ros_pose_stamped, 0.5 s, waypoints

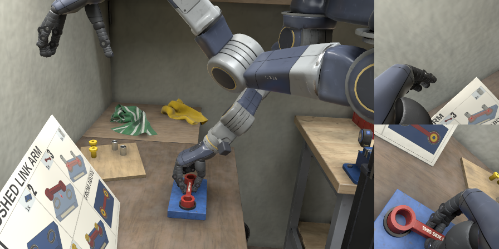R 353 -148 906, 0 0 -100, 100 -10 0, 11, tips 15 33 125, 25 58 127, 7 59 125, -10 43 56, -22 41 51. L 587 -23 1293, 0 0 -100, -100 0 0, 96, tips 15 12 123, 21 -106 124, 4 -106 125, -13 -107 122, -28 -104 102. Base. Camera 355 652 1415, 1 -93 -37, -100 -3 4
right_pose: {position: {x: 0.3532, y: -0.1485, z: 0.9062}, orientation: {x: 0.741, y: 0.672, z: 0.003, w: 0.000}}
right_gripper: {position: 0.0110}
right_thumb: {thumb_x: 0.0148, thumb_y: 0.0329, thumb_z: 0.1249}
right_index: {index_x: 0.0245, index_y: 0.0584, index_z: 0.1268}
right_middle: {middle_x: 0.0065, middle_y: 0.0594, middle_z: 0.1252}
right_ring: {ring_x: -0.0099, ring_y: 0.0428, ring_z: 0.0558}
right_little: {little_x: -0.0218, little_y: 0.0414, little_z: 0.0510}
left_pose: {position: {x: 0.5868, y: -0.0232, z: 1.2929}, orientation: {x: -0.707, y: 0.707, z: 0.002, w: 0.000}}
left_gripper: {position: 0.0960}
left_thumb: {thumb_x: 0.0151, thumb_y: 0.0120, thumb_z: 0.1231}
left_index: {index_x: 0.0211, index_y: -0.1057, index_z: 0.1242}
left_middle: {middle_x: 0.0040, middle_y: -0.1062, middle_z: 0.1253}
left_ring: {ring_x: -0.0125, ring_y: -0.1069, ring_z: 0.1215}
left_little: {little_x: -0.0281, little_y: -0.1044, little_z: 0.1022}
base: {forward: 0.0000, left: 0.0000, turn_left: 0.000}

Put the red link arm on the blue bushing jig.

right_pose: {position: {x: 0.3529, y: -0.1483, z: 0.9060}, orientation: {x: 0.741, y: 0.671, z: 0.002, w: 0.000}}
right_gripper: {position: 0.0229}
right_thumb: {thumb_x: 0.0153, thumb_y: 0.0282, thumb_z: 0.1244}
right_index: {index_x: 0.0240, index_y: 0.0664, index_z: 0.1254}
right_middle: {middle_x: 0.0065, middle_y: 0.0652, middle_z: 0.1248}
right_ring: {ring_x: -0.0099, ring_y: 0.0402, ring_z: 0.0605}
right_little: {little_x: -0.0208, little_y: 0.0388, little_z: 0.0551}
left_pose: {position: {x: 0.5865, y: -0.0233, z: 1.2930}, orientation: {x: -0.707, y: 0.707, z: 0.001, w: 0.000}}
base: {forward: 0.0000, left: -0.0001, turn_left: 0.000}
